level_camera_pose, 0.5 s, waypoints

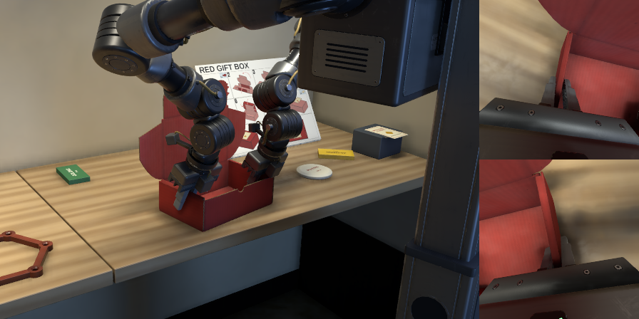R 52 566 1379, -30 91 30, 69 -1 72, 9. L -111 544 1221, -32 89 31, 70 0 72, 15. Base. Camera 590, 1 33 94, 100 -4 0
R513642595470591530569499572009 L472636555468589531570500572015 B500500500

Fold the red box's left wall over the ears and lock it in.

R513642595468590529569501573000 L472639555469590531570500572007
